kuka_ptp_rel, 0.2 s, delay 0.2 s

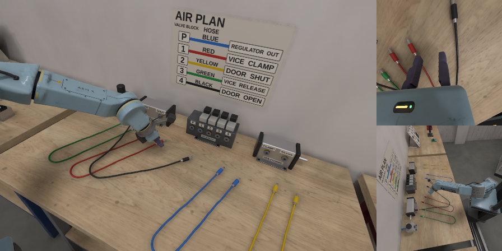R joints -60 57 -61 95 -114 -38 7, 651 198 84, 48 -15 -86, -27 -96 2, 34. Torso joints 480. Base. Camera 358 -237 571, 56 57 -60, 75 -65 8

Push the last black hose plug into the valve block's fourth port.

PTP_REL {A1 -0.27, A2 0.19, A3 -0.17, A4 -0.12, A5 -0.14, A6 -0.11, A7 0.42}
SET_base({forward 16.4, left -35.8, turn_left -0.01})
